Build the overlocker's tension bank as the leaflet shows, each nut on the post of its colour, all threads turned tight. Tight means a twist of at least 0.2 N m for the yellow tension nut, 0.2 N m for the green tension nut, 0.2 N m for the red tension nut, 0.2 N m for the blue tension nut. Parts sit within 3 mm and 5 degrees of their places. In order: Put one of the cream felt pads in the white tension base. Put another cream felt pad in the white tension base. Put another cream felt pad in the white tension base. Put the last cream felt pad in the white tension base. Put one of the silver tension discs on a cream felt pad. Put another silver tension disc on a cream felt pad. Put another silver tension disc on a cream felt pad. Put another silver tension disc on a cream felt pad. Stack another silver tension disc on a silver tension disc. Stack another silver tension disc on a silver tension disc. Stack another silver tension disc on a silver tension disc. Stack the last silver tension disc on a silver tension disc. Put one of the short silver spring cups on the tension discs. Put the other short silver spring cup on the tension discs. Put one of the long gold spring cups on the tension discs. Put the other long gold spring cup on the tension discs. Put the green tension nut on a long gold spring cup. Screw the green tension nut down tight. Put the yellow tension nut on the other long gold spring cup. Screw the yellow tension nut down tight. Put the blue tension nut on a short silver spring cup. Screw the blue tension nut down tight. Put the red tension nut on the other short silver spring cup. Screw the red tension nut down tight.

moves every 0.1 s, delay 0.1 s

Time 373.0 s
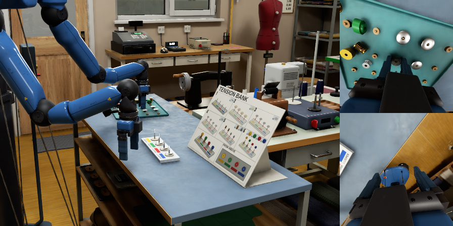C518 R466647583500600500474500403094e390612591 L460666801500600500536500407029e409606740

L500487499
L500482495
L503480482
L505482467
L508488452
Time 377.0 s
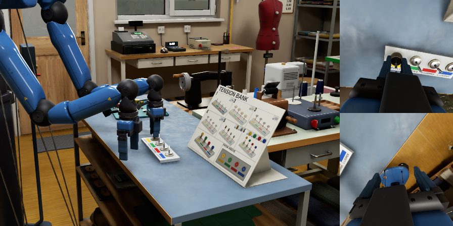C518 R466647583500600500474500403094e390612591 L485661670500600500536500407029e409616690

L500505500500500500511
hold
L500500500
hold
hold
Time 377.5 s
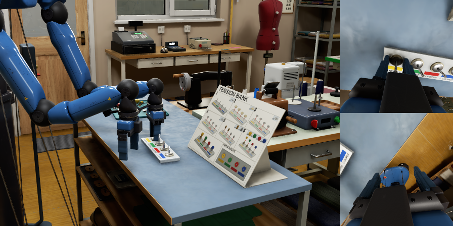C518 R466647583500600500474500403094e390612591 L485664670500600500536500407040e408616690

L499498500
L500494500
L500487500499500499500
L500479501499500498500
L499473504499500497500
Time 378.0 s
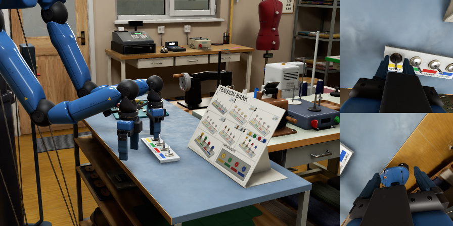C518 R466647583500600500474500403094e390612591 L485660670501600500536499407040e408616690

L499470510500500497500
L497477525500500497500
L495486540500500496500
L492495552500500497500
L491501558501500499500
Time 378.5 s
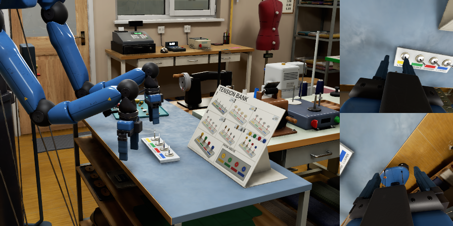C518 R466647582500600500474500403094e390612591 L483648683508600499536496407040e405617694

L490504560
L490505561502500501500
L490505561
L490505561502500502500
L490505561502500503500
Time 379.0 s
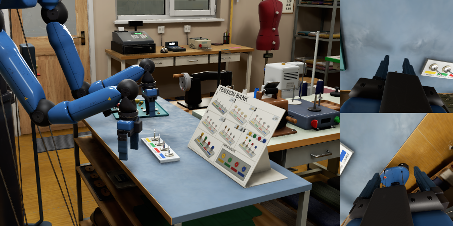C518 R466647583500600500474500403094e390612591 L477651717507600500536498407040e399620703

L490505562501500503500
L489505562500500503500
L489504561500500503500
L490504561500500503500
L490505561
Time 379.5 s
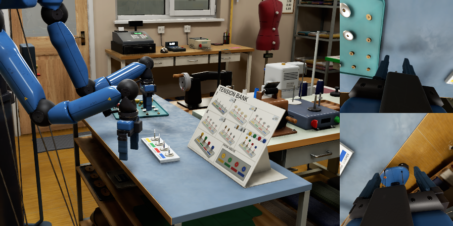C518 R466647583500600500474500403094e390612591 L471653750502600500536499407040e402618713

L491505559
L491504556501499501500
L492504549
L494505541
L496506529
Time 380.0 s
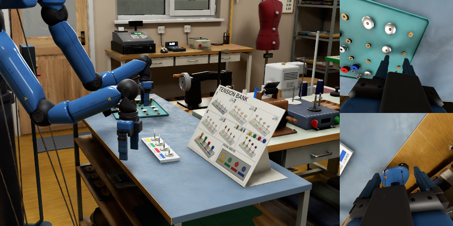C518 R466647583500600500474500403094e390612591 L466656780500600500536500407040e406613727

L498505517
L499504508
L500503503
hold
hold
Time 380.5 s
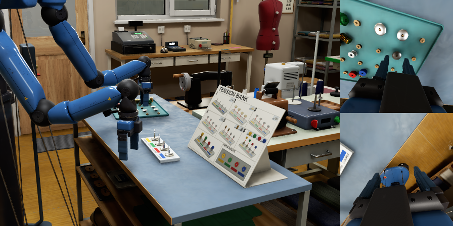C518 R466647583500600500474500403094e390612591 L465659786500600500536500407040e408610731

hold
L500501500
L500504500
L500510500
L500514500
L500514500
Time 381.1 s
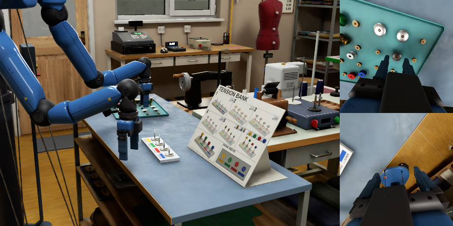C518 R466647583500600500474500403094e390612591 L465661787500600500536500407040e408611731

L500511500
L500507500
L500504499500500500483
hold
hold
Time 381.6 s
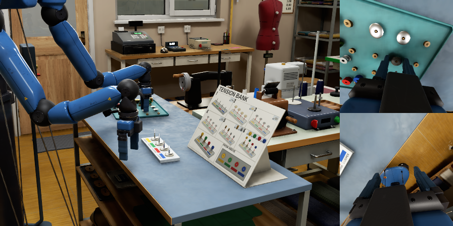C518 R466647583500600500474500403094e390612591 L465666786500600500536500407040e407611731

hold
hold
hold
hold
L499498500
L499495500
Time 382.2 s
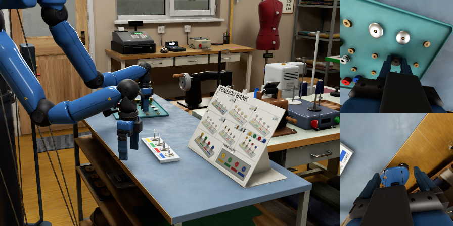C518 R466647583500600500474500403094e390612591 L465666786500600500536500407029e407611731

L500489500
L501483497
L503480485
L505482471
L509487458
